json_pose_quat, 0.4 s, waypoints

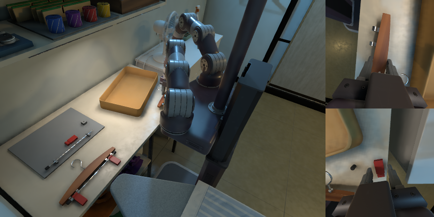R 415 -435 858, 0 0 -100, 19 -98 0, 44. L 320 -231 868, -7 10 -99, 100 3 -7, 40. Base. Camera -137 708 1678, 33 -66 -67, -85 -51 8
{"right": {"position": [0.415, -0.435, 0.858], "rotation": [0.002, -0.995, -0.095, 0.001], "gripper": 0.044}, "left": {"position": [0.320, -0.231, 0.868], "rotation": [0.059, -0.695, -0.717, -0.010], "gripper": 0.040}, "base": [0.000, 0.000, 0.000]}

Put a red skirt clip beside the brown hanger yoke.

{"right": {"position": [0.415, -0.435, 0.856], "rotation": [-0.001, -0.996, -0.095, -0.001]}, "left": {"position": [0.321, -0.230, 0.868], "rotation": [0.055, -0.694, -0.718, -0.008], "gripper": 0.031}}
